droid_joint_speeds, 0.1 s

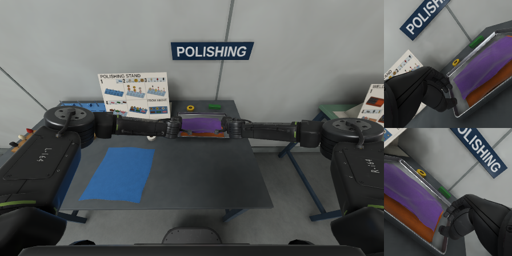R joints 82 40 -113 94 18 -50 97, 622 -180 84, 26 -1 -97, 97 -3 26, 20, tips 13 23 104, 18 55 105, 3 56 105, -11 56 102, -23 58 91. L joints 84 25 -115 91 22 -56 101, 617 68 93, 26 -1 -97, -97 3 -26, 20, tips 13 -23 104, 17 -56 105, 3 -56 105, -10 -56 102, -23 -57 92. Torso joints 810. Base. Head 0 48. Camera 134 -1 629, 67 0 -75, 0 -100 0

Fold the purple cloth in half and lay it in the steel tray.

[0.01, 0.01, 0.00, 0.01, 0.04, 0.01, -0.03, 0.75, 0.000, 0.000, 0.000, 0.000, 0.000, 0.000, 0.000, 0.000, 0.000, 0.000, 0.000, 0.000, 0.000, 0.000, 0.000, 0.00, 0.00, 0.00, 0.01, -0.01, 0.00, -0.01, 0.75, 0.000, 0.000, 0.000, 0.000, 0.000, 0.000, 0.000, 0.000, 0.000, 0.000, 0.000, 0.000, 0.000, 0.000, 0.000, 0.000, 0.000, 0.000, 0.00, 0.00, 0.00]
